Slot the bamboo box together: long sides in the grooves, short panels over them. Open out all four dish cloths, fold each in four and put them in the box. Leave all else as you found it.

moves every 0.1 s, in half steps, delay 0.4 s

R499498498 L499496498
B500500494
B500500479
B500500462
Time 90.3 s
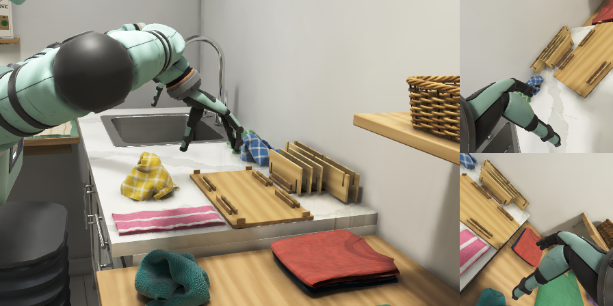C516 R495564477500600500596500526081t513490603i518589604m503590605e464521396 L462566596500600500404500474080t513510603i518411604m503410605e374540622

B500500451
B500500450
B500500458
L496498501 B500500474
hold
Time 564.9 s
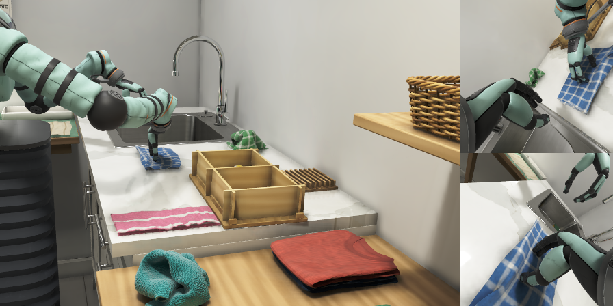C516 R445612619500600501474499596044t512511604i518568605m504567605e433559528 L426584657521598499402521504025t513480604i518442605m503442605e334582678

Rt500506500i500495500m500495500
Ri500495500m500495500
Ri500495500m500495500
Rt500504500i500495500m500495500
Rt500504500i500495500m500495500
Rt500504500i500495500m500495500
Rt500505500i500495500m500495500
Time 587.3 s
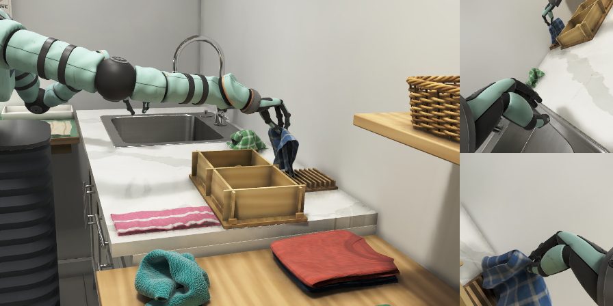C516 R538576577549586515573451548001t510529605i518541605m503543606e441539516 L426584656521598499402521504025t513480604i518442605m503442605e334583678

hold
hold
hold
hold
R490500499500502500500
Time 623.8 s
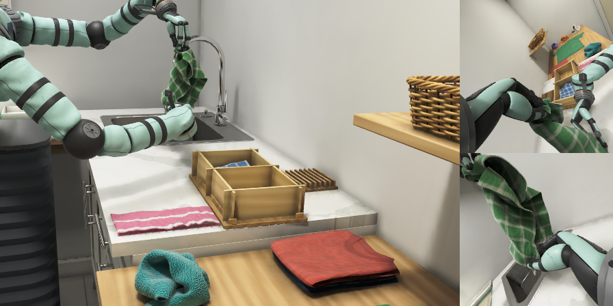C516 R457574621429503571571500571000t513534606i518544606m504542606e421574520 L465529621515598486426521564000t513470606i520459605m504457607e388524679

R498496499 L498498501
R499490498495500494500e513488491 L495500511499498502500
R500482494491502489500e519480478 L489502522497496503500
R501472490486506485500e524470469 L483504537492494506500
R503464488483508480500 L480508546491492510500
R504464487480508477500 L479510550491492510500
R504462487479508479500 L478510552491492510500
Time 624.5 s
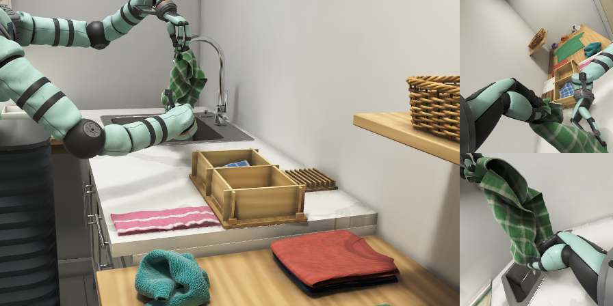C516 R457573621430507571571500570000t513534606i518544606m504542606e423572518 L464530623514598485425521563000t513470606i520459605m504457607e387525681

R504462487479508479500 L478510552491492510500
R503464488479506479500 L479510550491492510500
R500464492479506479500 L483512543488490511500
R500462494479506479500 L485514535486490511500
R501460498479506479500 L490516528485490510500
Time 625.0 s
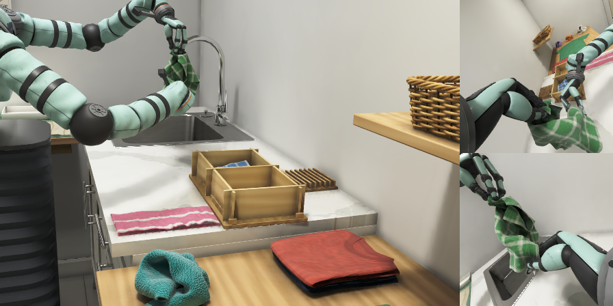C516 R459565618439532572576499565000t513534606i518544606m504542606e432558507 L459533636507597477419519555000t513470606i520459605m504457607e379528689

R499460502477506479500 L491518522484490512500
R499460502477506479500 L492518521482490511500
R499460502479506479500 L494518521482490511500
R497460503479506479500 L492516521482490511500
R497460503480508477500 L492516521483490509500
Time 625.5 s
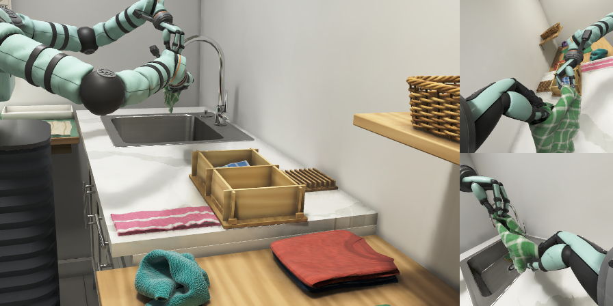C516 R460556616452558566580496560000t513534606i518544606m504542606e439539504 L456537646500594465412517545000t513470606i520459605m504457607e373531694

R498462501480508477500 L492518521483490509500
R498462501477506479500 L492518521482490511500
R497460503477506479500 L492518519482488511500
R499464504479506479500 L492518519483488509500
R499470502484506485500 L493514517487492509500
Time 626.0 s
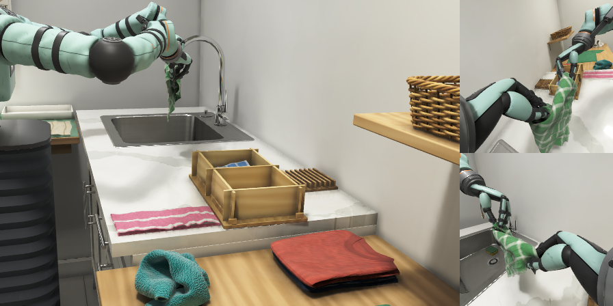C516 R461547617471578555583492556000t513535605i518544606m504542606e442525507 L454543652494586449407513534000t513470606i520459605m504457607e368536696

R498476499489504488500 L495510511492496506500
R499484498494502492500 L497504503495498503500
hold
hold
hold
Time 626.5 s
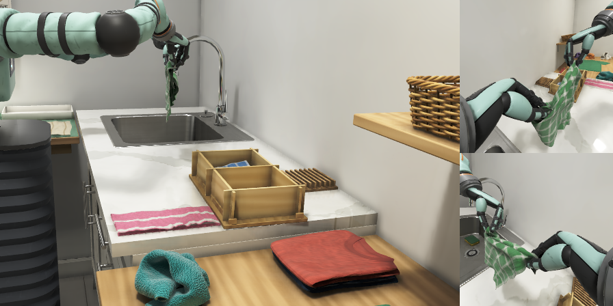C516 R462538618488591540584488553000t513535605i518544606m504542606e443513514 L453548657491577436403508523000t513470606i520459605m504457607e365540697

hold
hold
L499496498
hold
hold
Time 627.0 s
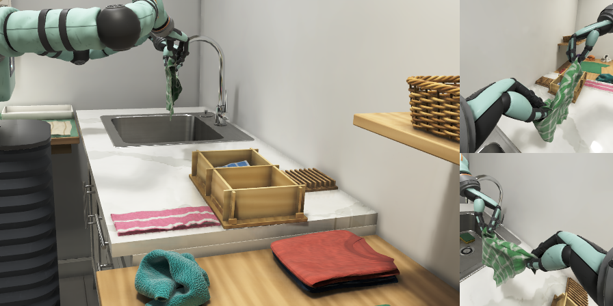C516 R462537617490592538584487553000t513535605i518544606m504542606e443512514 L453548657491576435403508522000t513470606i520459605m504457607e365540697

hold
hold
hold
hold
hold
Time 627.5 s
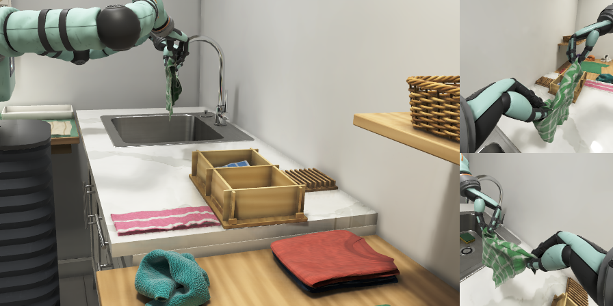C516 R462537617490592538584487553000t513535605i518544606m504542606e443512514 L453548657491576435403508522000t513470606i520459605m504457607e365540697

hold
L498498499m500508496
R498494499498500499500 L498500499498498501500t501489496i498503498m499503497
R498490499496500499500 L498500501496498501500t500501498i498492500m499491499
R498488501497500497500 L496500505496496501500t500509499i499486501m499485499
R498486501495502494500 L497504512491494503500t500511499i500483500m500485499
R498484501492502493500 L495506515484492506500i499488500
R498482501490502491500 L494508519477488506500t500504500i499494500
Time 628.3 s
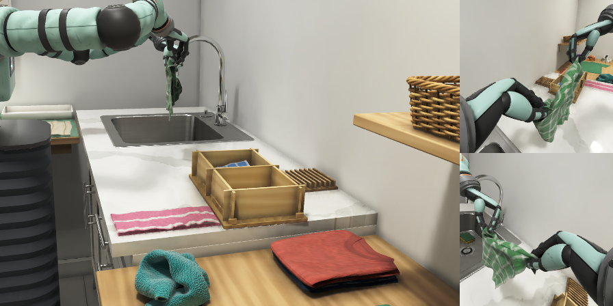C516 R462537618490592537584487553000t513535605i518544606m504542606e444511515 L453548657491575434403508522000t513470605i519458605m504457606e365540697

R498482501488504490500 L493512523476486505500i499499500m500499500
R497482503488504490500 L494514521474486505500
R497480503491504489500 L495518517474486505500
R498482501491504489500 L497524510474488503500
R498484501492504491500 L500528500473488500500
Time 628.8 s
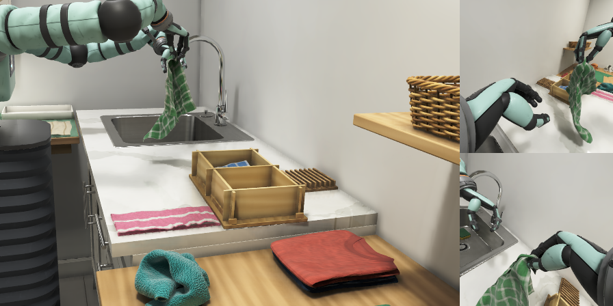C516 R462534618497595531584486552000t513535605i518544606m504542606e443506519 L453550661494564423401506512026t513480604i518441605m503441605e361545697

R497484503492502491500 L501530496473488500500
R495484503492502491500 L501530496473488500500
R497484503492502491500 L501532496471488500500
R497484503492502491500 L501532496471488500500
R497484503492502491500 L501530496473488500500
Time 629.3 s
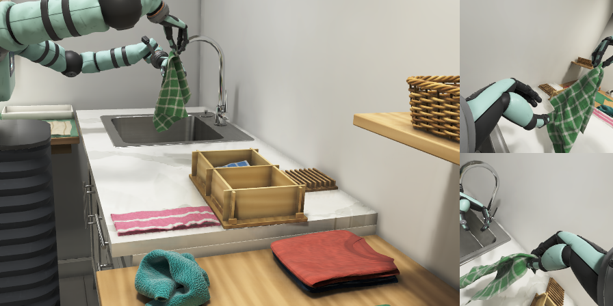C516 R462530619506597522585483551000t513535605i518544606m504542605e443501524 L453557664503542409400504499026t513480604i517441605m503441605e356555695

R497484503492502491500 L501530496473488500500
R498486501493502494500 L499524496477490500500
R498490499497502495500 L499516496485492500500
R498494499499500498500 L499506496494496500500
hold
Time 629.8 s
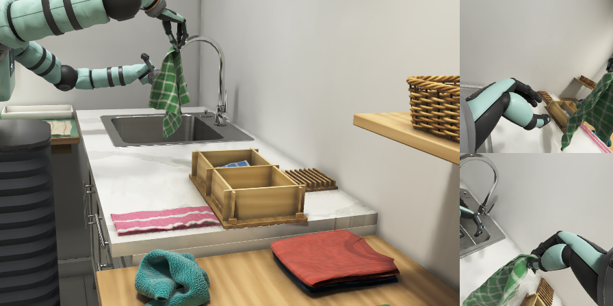C516 R462526621515598514584480551000t513535605i518544606m504542605e441496529 L454565664513516402401501487026t513480604i517441605m503441605e353566688

hold
hold
hold
R497496495 L499496498
hold
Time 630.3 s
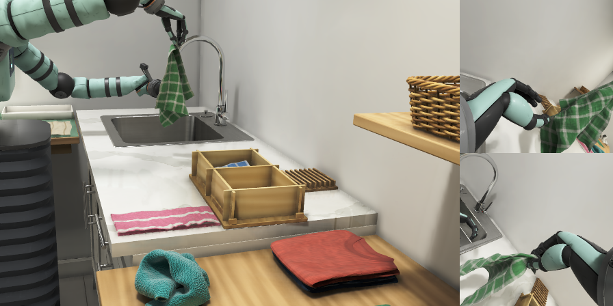C516 R462525621517598511584480551000t513535605i518544606m504542605e441495530 L454569664518507402402499482026t513480604i517441605m503441605e352569686

L499496496
hold
R499498496
hold
hold
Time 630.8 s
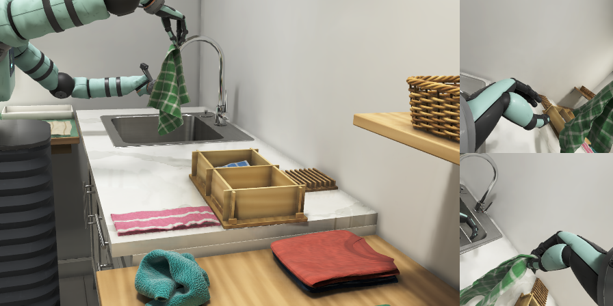C516 R462525621517598511584480551000t513535605i518544606m504542605e441495530 L454569664518507402402499482026t513480604i517441605m503441605e352569686

hold
hold
hold
hold
hold
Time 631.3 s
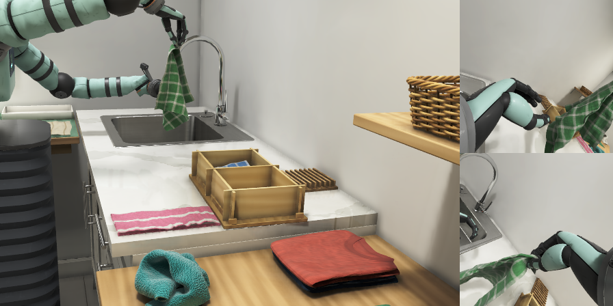C516 R462525621517598511584480551000t513535605i518544606m504542605e441495530 L455569663518507402402499482026t513480604i517441605m503441605e352569686

hold
hold
hold
hold
hold
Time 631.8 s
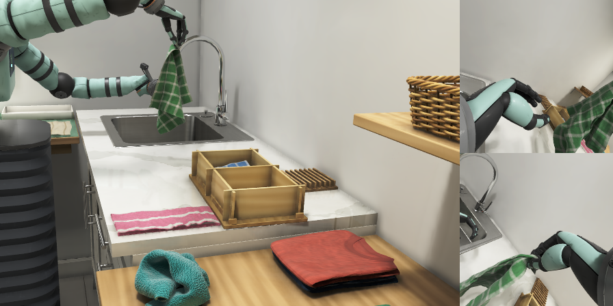C516 R462525621517598511584480551000t513535605i518544606m504542605e441495530 L455569663518507402402499482026t513480604i517441605m503441605e352569686

hold
hold
hold
hold
hold
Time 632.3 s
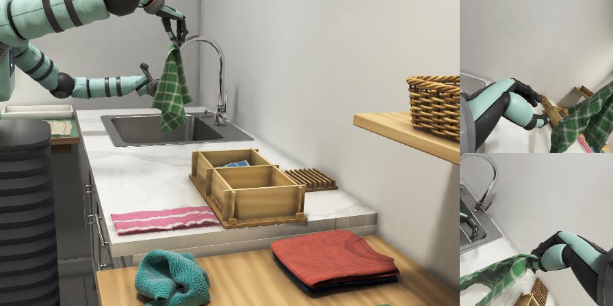C516 R462525621517598511584480551000t513535605i518544606m504542605e441495530 L455569663518507402402499482026t513480604i517441605m503441605e352569686

hold
hold
hold
hold
hold
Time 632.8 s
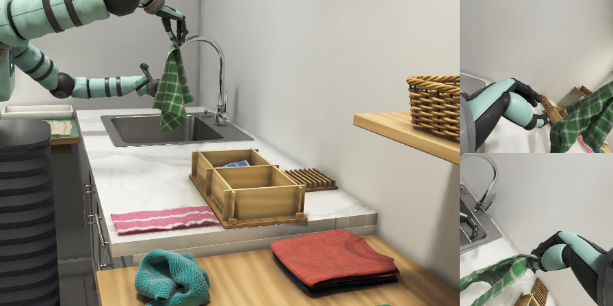C516 R462525621517598511584480551000t513535605i518544606m504542605e441495530 L455569663518507402402499482026t513480604i517441605m503441605e352569686

hold
hold
hold
hold
hold
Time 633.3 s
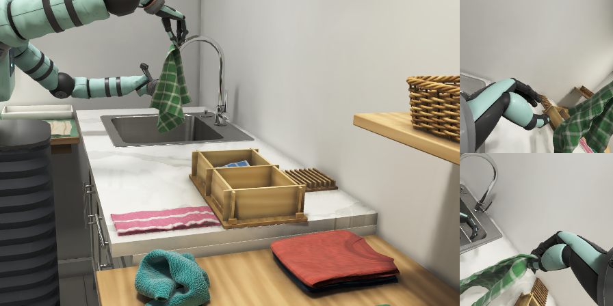C516 R462525621517598511584480551000t513535605i518544606m504542605e441495530 L455569663518507402402499482026t513480604i517441605m503441605e352569686

hold
hold
hold
hold
hold
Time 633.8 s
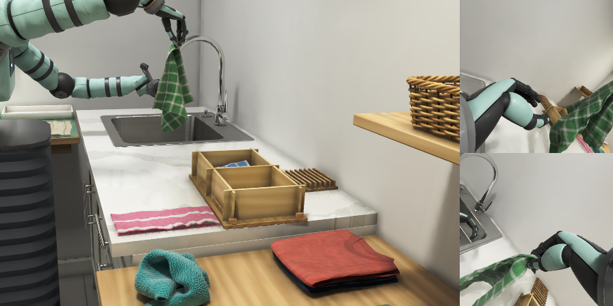C516 R462525621517598511584480551000t513535605i518544606m504542605e441495530 L455569663518507402402499482026t513480604i517441605m503441605e352569686

hold
hold
hold
hold
hold
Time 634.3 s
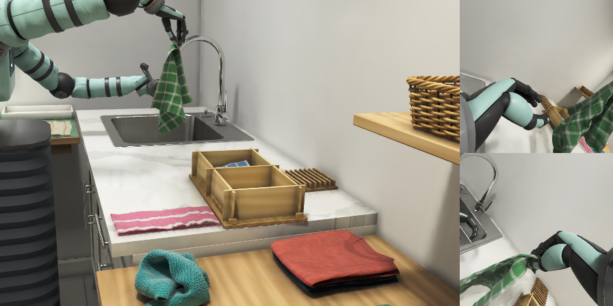C516 R462525621517598511584480551000t513535605i518544606m504542605e441495530 L455569663518507402402499482026t513480604i517441605m503441605e352569686

hold
hold
hold
hold
hold
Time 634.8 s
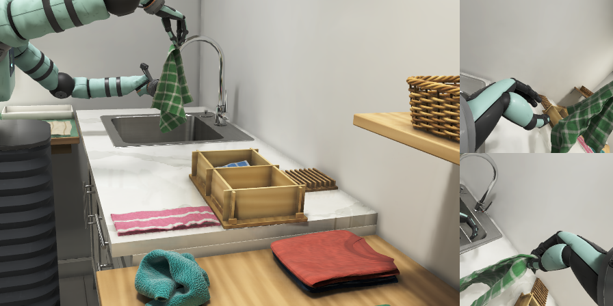C516 R462525621517598511584480551000t513535605i518544606m504542605e441495530 L455569663518507402402499482026t513480604i517441605m503441605e352569686

hold
hold
hold
hold
hold
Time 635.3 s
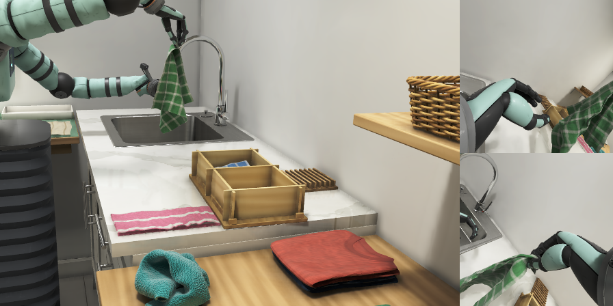C516 R462525621517598511584480551000t513535605i518544606m504542605e441495530 L455569663518507402402499482026t513480604i517441605m503441605e352569686

hold
hold
hold
hold
hold
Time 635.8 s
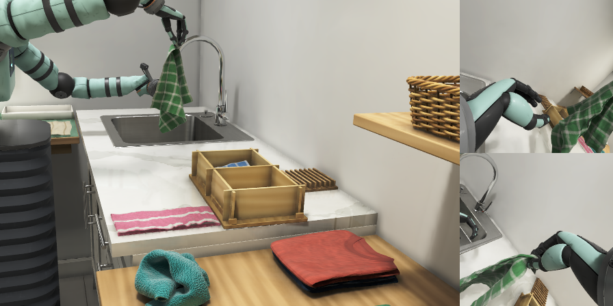C516 R462525621517598511584480551000t513535605i518544606m504542605e441495530 L455569663518507402402499482026t513480604i517441605m503441605e352569686

hold
hold
hold
hold
hold
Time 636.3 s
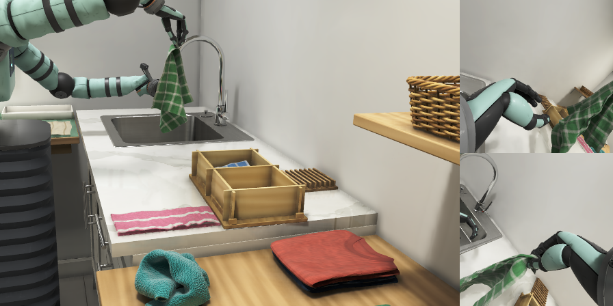C516 R462525621517598511584480551000t513535605i518544606m504542605e441495530 L455569663518507402402499482026t513480604i517441605m503441605e352569686

hold
hold
hold
hold
hold
R497496497500496500500 L499496496t500498500i500502500
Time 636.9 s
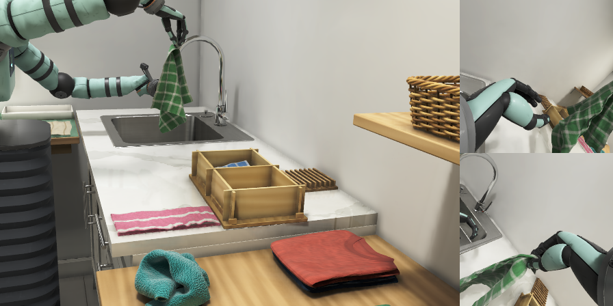C516 R462525621517598511584480551000t513535605i518544606m504542605e441495530 L455569663518507402402499482026t513480604i517441605m503441605e352569686

R495496496500490500500 L498496493498502499500t500493499i500504499m500502500
R495498494500482500500 L499496489498504499500t500498500i500501500m500501500
R496498493500478500500 L501494488500504500500t500501500
R496496493502476501500 L500494485500504500500
R496496493502476501500 L500496487500504500500i500499500
R495496494500476500500 L500496487500504500500
R495498494500476500500 L500496487500504500500
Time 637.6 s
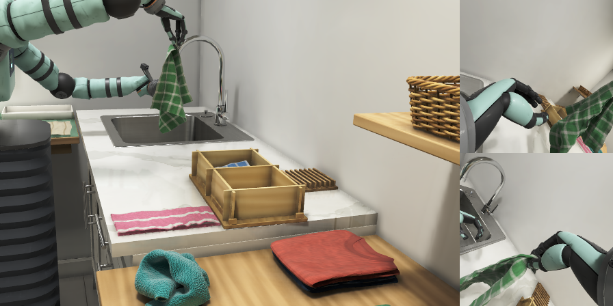C516 R462525621516598512577480560000t513535605i518544606m504542605e442497527 L455568662516506401401499484021t513477604i517443605m504442605e353569686

R495498494500476500500 L500496487501504498500
R495496494500476500500 L500496487500504500500
R495498494502476501500 L500496487500504500500
R495498494502476501500 L499496489500504500500
R495498494500476500500 L500494487500504500500
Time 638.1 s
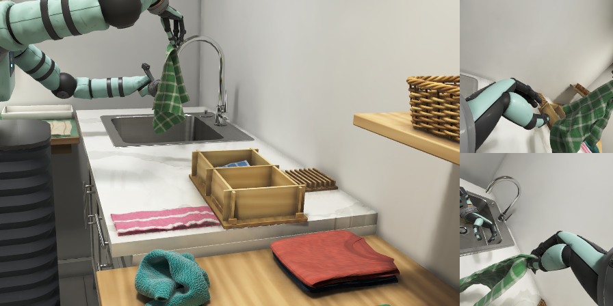C516 R461525620513598516561480577000t512535605i518544606m504542605e443502522 L455568659512506401401500488024t513479604i517443605m504442605e355569685

R495496494500476500500 L500494487500504500500
R497496495500478500500 L499496489498504499500
R495496494500478500500 L501496490498504499500
R495498494500476500500 L501496488500504500500
R495498494500476500500 L500496487500504500500
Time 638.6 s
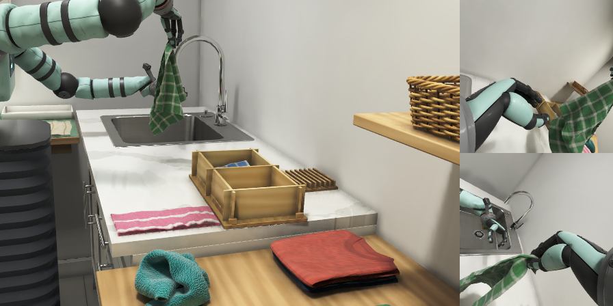C516 R460525619508598519541479589000t512535605i518544606m504542605e443506519 L455568656508505400400499492024t513479604i517442605m504442605e356569684

R495498496500476500500 L500496487
R495498496502476501500 L500496487500504500500
R495496494502476501500 L499496489
R495496494500476500500 L499496489500504500500
R495498496500476500500 L500496487500504500500
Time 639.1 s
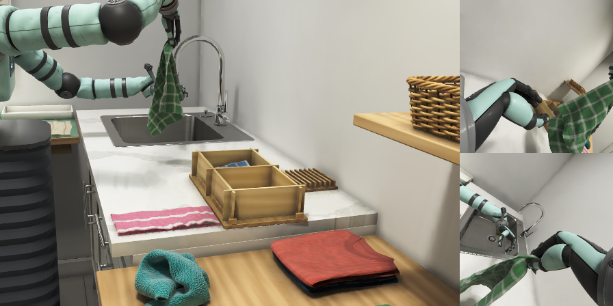C516 R459525618504598520520479596000t512535605i518544606m504542606e444510518 L456567653504504400400499495024t513479604i517442605m504442605e358569683

R495498496500476500500 L500496487498504499500
R497498495500478500500 L500496487498504499500
R497496495500478500500 L499494489500504500500
R495496496500476500500 L499496489500504500500
R495498496500476500500 L499496489500504500500
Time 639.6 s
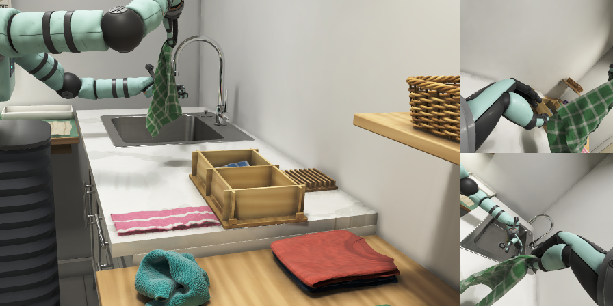C516 R458525618499598521498479598000t512535605i518544606m504543606e444514520 L456567651501504400400499499024t513479604i517442605m504442605e360569682

R495498496500476500500 L500496487501504498500
R495498494500476500500 L500496487501504498500
R495498494498476499500 L500494487500504500500
R495496496500478500500 L500494487500504500500
R495496496500478500500 L499496489500504500500
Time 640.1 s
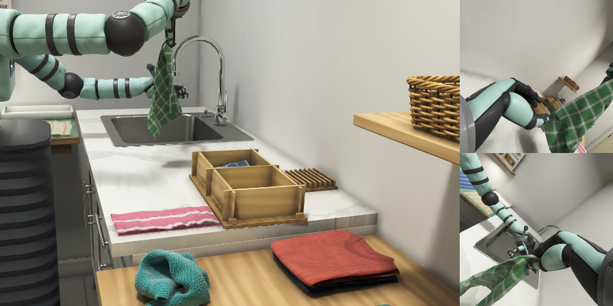C516 R458525617494598521476479595000t512535605i518544606m504543606e444516524 L456567648497503400400500503024t513479604i517442605m504442605e362568681

R495498496501476498500 L499496489498504499500
R495498496501480498500 L498496491e511506484
R495496496500488500500 L498496493500502500500e511508484
R497496497500494500500
hold
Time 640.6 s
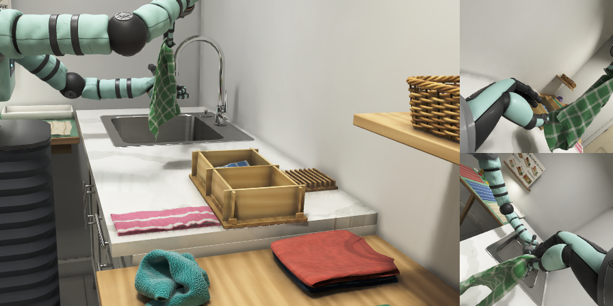C516 R457525616490598519455479587000t512535605i518544606m504543606e444516530 L456567645493503400400500507024t513479604i517442605m504442605e364568680

L499496498
hold
hold
hold
hold
hold
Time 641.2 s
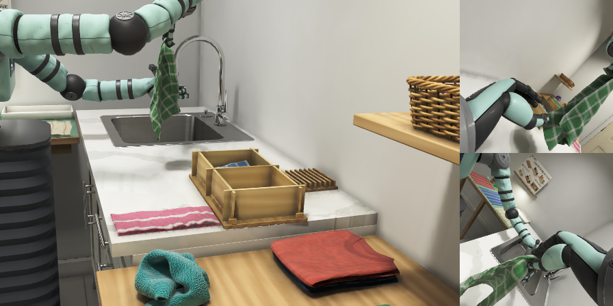C516 R456525616489598518449479584000t512535605i518544606m504543606e444516531 L456567644492503400400500508024t513479604i517442605m504442605e364569678

hold
hold
hold
hold
L495498488
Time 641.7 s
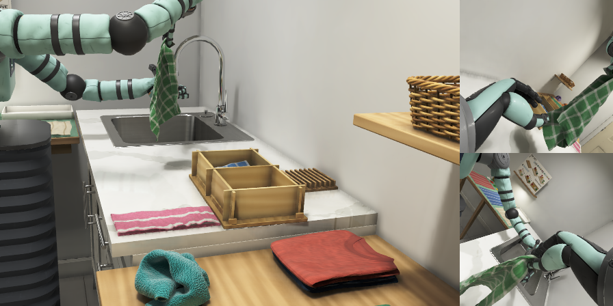C516 R456525616489598518449479584000t512535605i518544606m504543606e444516531 L457567644492503400400500508024t513479604i517442605m504442605e364569678

L495498476
L494498465
L494496457
L495498455
L493498458
L496496465
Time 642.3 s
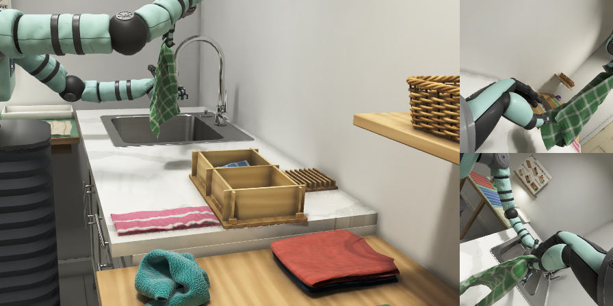C516 R456525616489598518449479584000t512535605i518544606m504543606e444516531 L456567640492503400400500508024t513479604i517442605m504442605e363571677

L498496472
L497498474
L497498476
L497496480
L498496487
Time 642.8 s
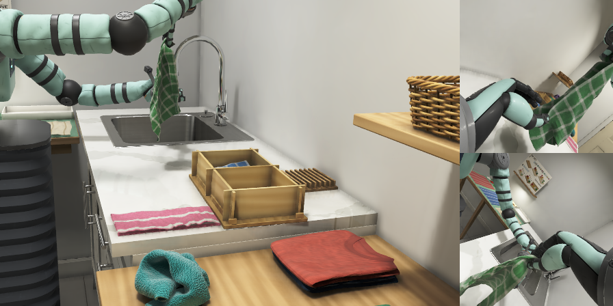C516 R456525616489598518449479584000t512535605i518544606m504543606e444516531 L455567630492503400400500508024t513479604i517442605m504442605e362574674

L498496493
hold
hold
hold
hold
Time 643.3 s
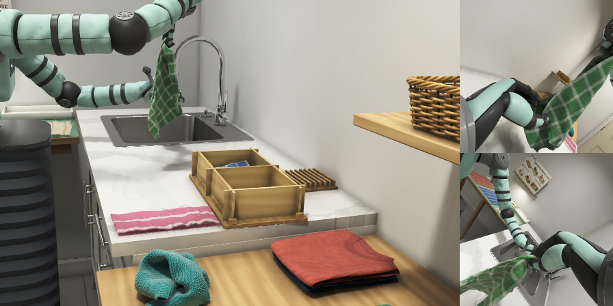C516 R456525616489598518449479584000t512535605i518544606m504543606e444516531 L455567625492503400400500508024t513479604i517442605m504442605e362575673

L496498499
hold
hold
L498496499
hold
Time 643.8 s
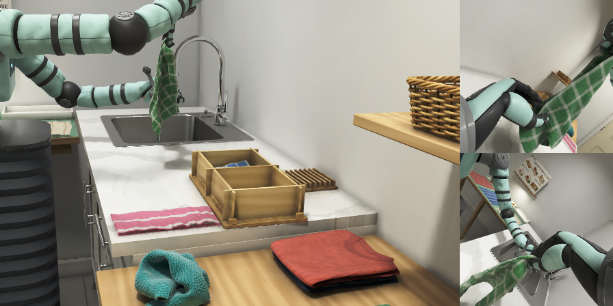C516 R456525616489598518449479584000t512535605i518544606m504543606e444516531 L455567625492503400400500508024t513479604i517442605m504442605e362575673

hold
hold
hold
hold
hold
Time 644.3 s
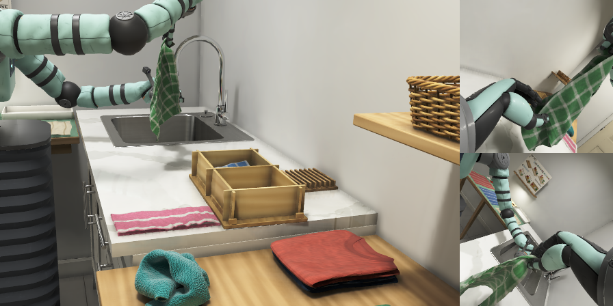C516 R456525616489598518449479584000t512535605i518544606m504543606e444516531 L455567626492503400400500508024t513479604i517442605m504442605e362575673

hold
hold
hold
hold
hold
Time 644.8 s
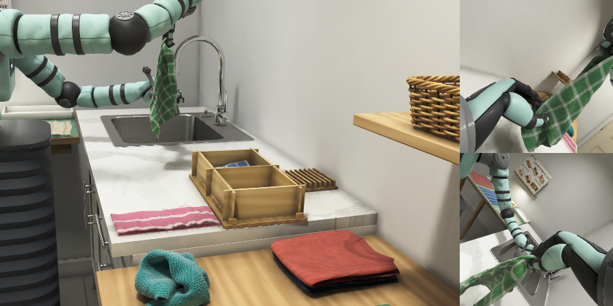C516 R456525616489598518449479584000t512535605i518544606m504543606e444516531 L455567626492503400400500508024t513479604i517442605m504442605e362575673

hold
hold
hold
hold
hold
